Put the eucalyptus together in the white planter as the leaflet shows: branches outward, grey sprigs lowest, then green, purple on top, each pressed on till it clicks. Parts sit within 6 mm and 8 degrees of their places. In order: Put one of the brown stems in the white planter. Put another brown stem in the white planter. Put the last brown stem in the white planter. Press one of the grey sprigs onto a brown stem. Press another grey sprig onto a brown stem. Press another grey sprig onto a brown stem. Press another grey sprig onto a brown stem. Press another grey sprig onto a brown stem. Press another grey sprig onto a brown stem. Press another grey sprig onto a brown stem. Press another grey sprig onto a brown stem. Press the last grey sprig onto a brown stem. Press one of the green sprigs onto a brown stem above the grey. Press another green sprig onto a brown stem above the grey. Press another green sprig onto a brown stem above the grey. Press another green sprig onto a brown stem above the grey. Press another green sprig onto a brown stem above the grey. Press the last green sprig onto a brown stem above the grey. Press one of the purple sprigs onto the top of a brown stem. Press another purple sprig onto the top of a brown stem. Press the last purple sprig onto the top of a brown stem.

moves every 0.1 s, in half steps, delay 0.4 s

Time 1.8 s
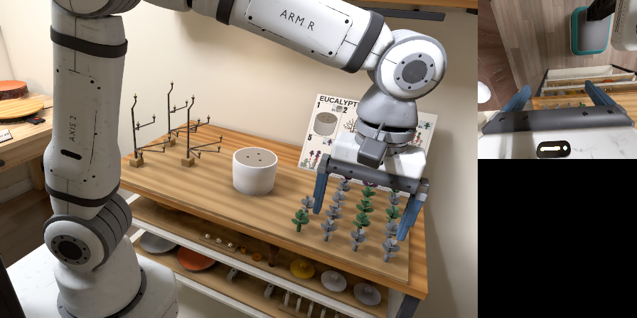C529 R548577344500600500410500544110e458499357

hold
R500496500
R500484500e500484500
R500466500e500466500
R500450500e500454500
R500446500e498454500
R500446500e498456500
R500452500e500456500
R500456500e500456500
R500458500e500456500
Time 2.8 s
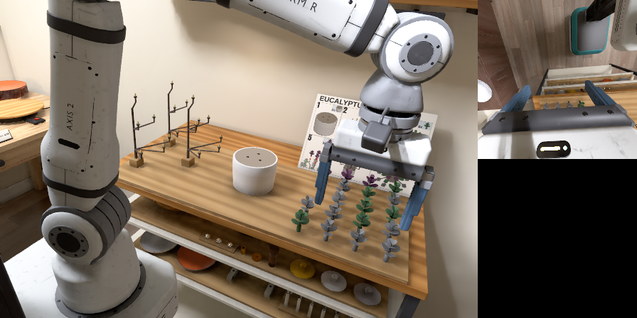C529 R548568344500600500410500544110e458491357

R500456500e500456500
R500458500e500456500
R500464500e502456500
R500478500e504466499
hold
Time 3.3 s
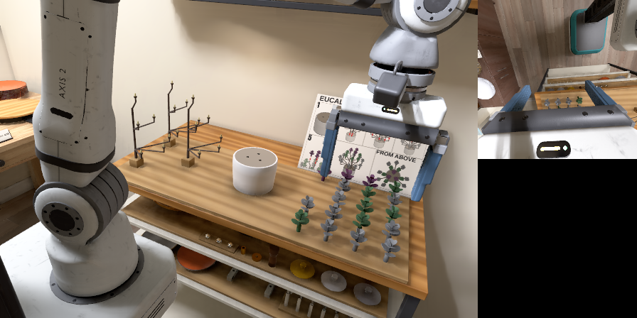C529 R548558344500600500410500544110e457480357

hold
hold
hold
hold
R500500500 B500500499
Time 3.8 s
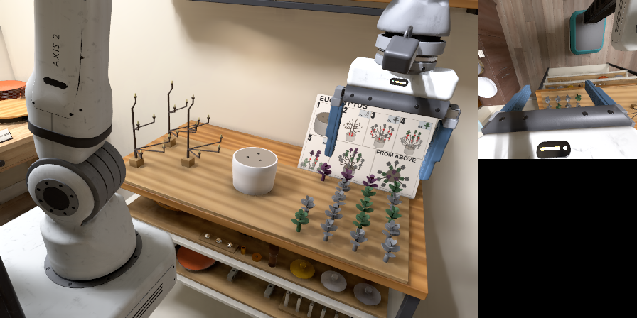C529 R548552344500600500410500544110e458473357

B500500492
B500500480
B500500462
B500500445
R500500498 B500500429
B501500414
R500500498 B501500400
